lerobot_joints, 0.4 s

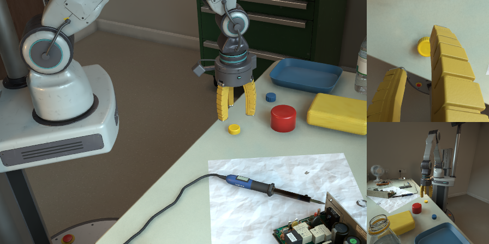R joints 1 44 111 24 -1, 462 -9 63, 0 0 -100, 0 -100 0, 57. Torso joints 460. Camera 203 -929 701, 11 82 -57, 98 -19 -9
{"j1.pos": 1.4, "j2.pos": 44.4, "j3.pos": 111.3, "j4.pos": 24.2, "j5.pos": -1.4, "grip.pos": 56, "t1.pos": 460.2}

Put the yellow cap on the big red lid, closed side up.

{"j1.pos": 1.1, "j2.pos": 50.3, "j3.pos": 110.9, "j4.pos": 18.9, "j5.pos": -1.2, "grip.pos": 48, "t1.pos": 460.2}
